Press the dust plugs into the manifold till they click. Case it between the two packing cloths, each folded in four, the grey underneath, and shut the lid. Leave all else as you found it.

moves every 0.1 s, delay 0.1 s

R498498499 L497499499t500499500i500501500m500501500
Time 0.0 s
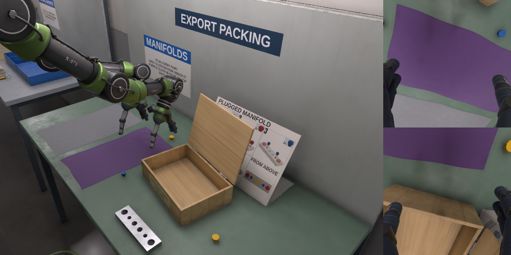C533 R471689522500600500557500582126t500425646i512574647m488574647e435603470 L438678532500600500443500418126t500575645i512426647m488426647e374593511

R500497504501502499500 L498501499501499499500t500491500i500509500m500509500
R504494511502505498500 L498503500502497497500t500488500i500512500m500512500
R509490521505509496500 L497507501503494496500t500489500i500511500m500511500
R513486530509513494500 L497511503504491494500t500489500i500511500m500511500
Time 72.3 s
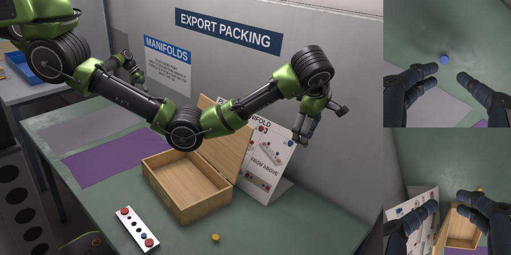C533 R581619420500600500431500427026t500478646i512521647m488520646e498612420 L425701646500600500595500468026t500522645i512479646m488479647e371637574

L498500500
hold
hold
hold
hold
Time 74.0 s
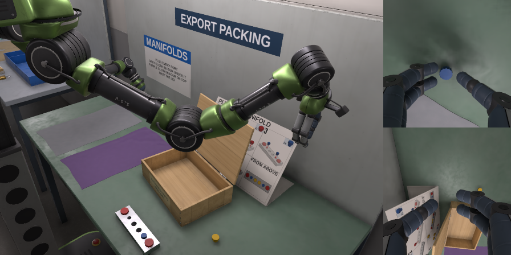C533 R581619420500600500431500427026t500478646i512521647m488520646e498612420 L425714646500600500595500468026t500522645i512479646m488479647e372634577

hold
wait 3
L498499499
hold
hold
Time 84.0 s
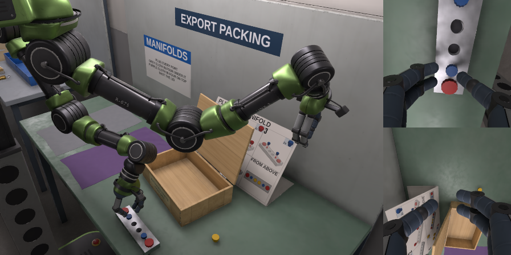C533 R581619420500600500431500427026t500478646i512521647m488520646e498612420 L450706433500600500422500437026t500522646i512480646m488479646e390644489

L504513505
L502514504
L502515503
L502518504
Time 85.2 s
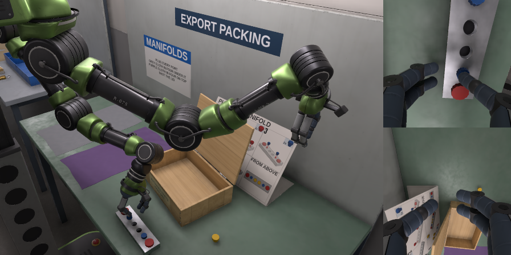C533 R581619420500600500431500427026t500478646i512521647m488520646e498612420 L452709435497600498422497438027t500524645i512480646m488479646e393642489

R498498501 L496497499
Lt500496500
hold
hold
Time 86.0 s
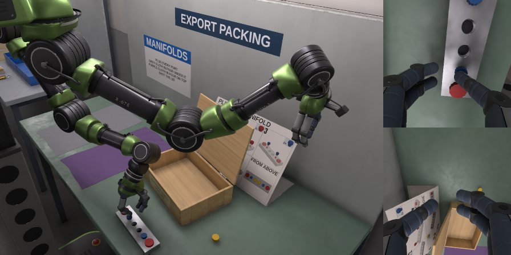C533 R581619421500600500431500427026t500478646i512521647m488521646e498612420 L452709435500600500422500437023t500520646i512480646m488479646e391643489

R479525497500498500500 L495472509498496498500
R471535496500497500500 L488475524498489498500
R466542495500497500500 L482486539498483499500
R463545495500497500500 L478499548498479500500
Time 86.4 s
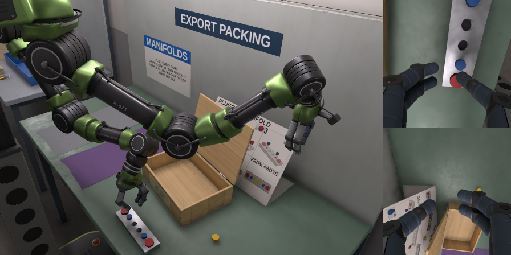C533 R575628419500600500433500426031t500475646i512523647m488523646e491623420 L450701439502600498427500432025t500522646i512480646m488479646e384649495

R462547495500497500500 L476508552499477501500
R462549495500497500500 L475513554499477502500
R462549494500497500500 L475512555500476502500
R462549494500497500500 L474509555500476502500
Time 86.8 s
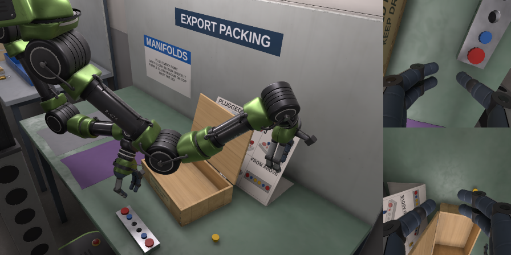C533 R563644418501600500435500424031t500475646i512523647m488523646e478637420 L443703456502600497446498416025t500522646i512480646m488479646e370657507

R462549494500497500500 L473505557501476501500
R462549494500497500500 L472500558501476501500
R462549494500496501500 L471495559501477500500
R462549495 L470491560502477500500
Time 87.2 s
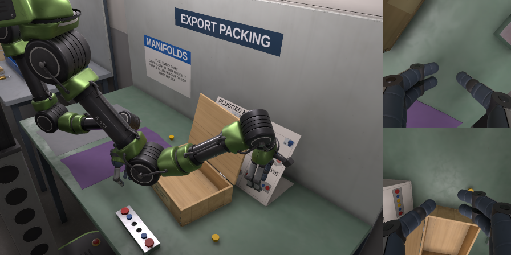C533 R552658416501600500438501422031t500475646i512523647m488523646e468645421 L436705473501600497468498405025t500522646i512480646m488479646e358660513

R462549494500497500500 L470489560502476500500
R462549494500497500500 L469487560502476501500
R462548494500496500500 L469486558502476501500
R463547494 L468485557501477501500
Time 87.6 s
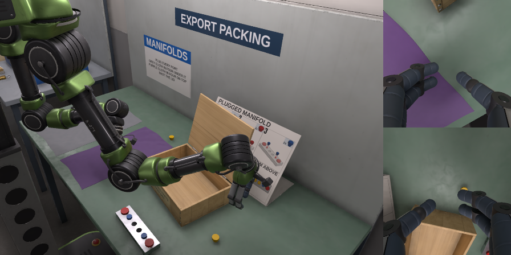C533 R538677414500600500441500419031t500475646i512523647m488523646e450654424 L425701496501600499499499400025t500522646i512480646m488479646e338661517

R465546495500497500500 L469486554501478501500
R468543496500497500500 L471487550501479501500
R474539497 L474488543501481501500
R481535498 L478490537501484501500
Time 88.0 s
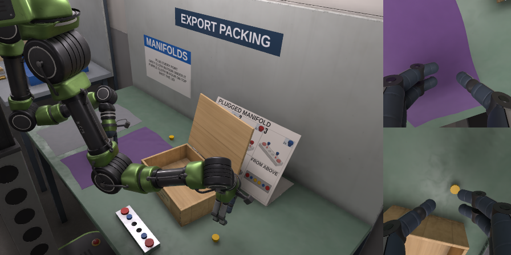C533 R527692413500600500444500417031t500475646i512523647m488523646e438658427 L416696514500600499524499403025t500522646i512480646m488479646e328659513

R488526498 L483492527501488500500
R493515499 L489496516
R497506499 L495498507501497500500
hold
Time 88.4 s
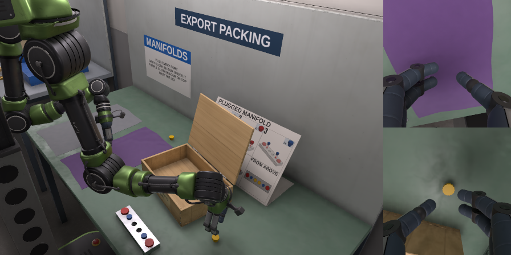C533 R524701412500600500445500417031t500475646i512523647m488523646e434659428 L411694522500600500536500407025t500522646i512480646m488479646e325659511

hold
hold
R499510500
R499520501499499500500
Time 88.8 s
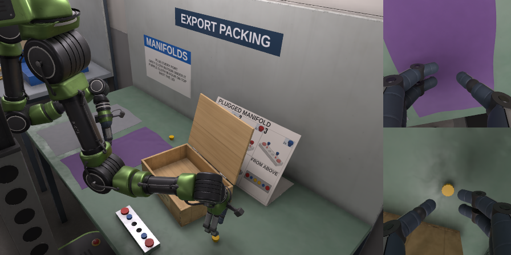C533 R524701412500600500445500417031t500475646i512523647m488523646e434659428 L411694522500600500537500407025t500522646i512480646m488479646e325659511

R499528501
R499528500
R499525500
R498520500
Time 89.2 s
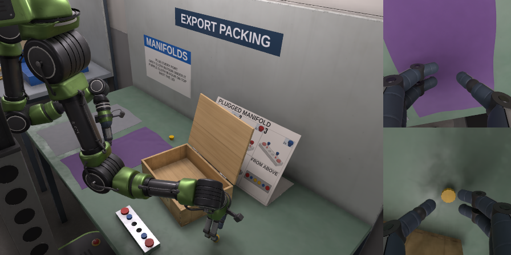C533 R524710412500600500445500416031t500475646i512523647m488523646e434659428 L411694522500600500537500407025t500522646i512480646m488479646e325659511

R498512500
hold
R499501500
hold
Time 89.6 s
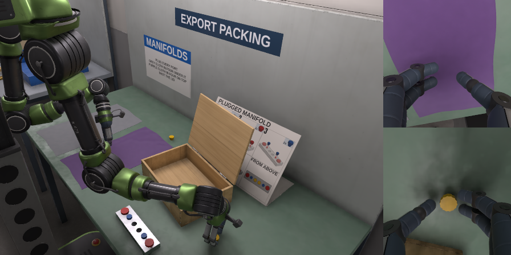C533 R524714412500600500445500416031t500475646i512523647m488523646e433659428 L411694522500600500537500407025t500522646i512480646m488479646e325659511

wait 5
R500499500
hold
hold
hold
Rt500505500i500496500m500496500
R499500500t500506500i500495500
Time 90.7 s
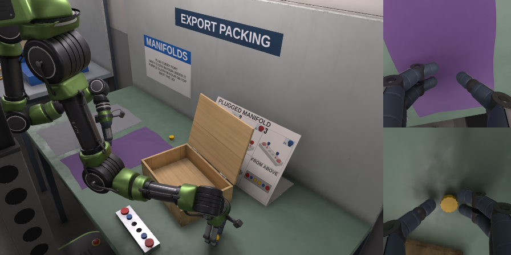C533 R524714412500600499445500416031t500475646i512523647m488523646e434659428 L411694522500600500537500407025t500522646i512480646m488479646e325659511

Rt500506500i500495500m500495500
Rt500506500i500495500m500495500
Rt500506500i500495500m500495500
R499497500t500501500i500495500m500500501
